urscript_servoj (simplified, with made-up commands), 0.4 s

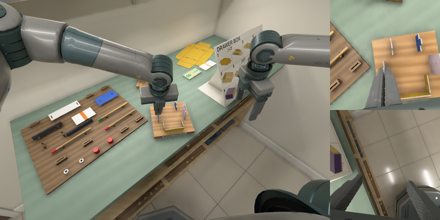R joints 110 72 -112 129 -93 94 -30, 443 -437 125, -2 -21 -98, -100 9 0, 100. L joints 103 2 -110 105 -98 72 100, 542 -92 83, 26 1 -97, -7 -100 -3, 3. Torso joints 655. Base. Camera 130 -22 576, 63 -16 -76, -24 -97 0
right: servoj([1.9268, 1.2577, -1.9615, 2.2439, -1.6265, 1.6447, -0.5186])
right: rq_move(56)
left: servoj([1.7969, 0.0345, -1.9184, 1.8367, -1.7064, 1.2510, 1.7537])
left: rq_move(250)
set_torso([0.655])
set_base([0.000, 0.000, 0.0000])

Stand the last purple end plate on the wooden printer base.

left: servoj([1.7854, 0.0551, -1.9209, 1.8558, -1.7340, 1.2292, 1.7669])
left: rq_move(255)
set_base([0.000, 0.000, 0.0002])
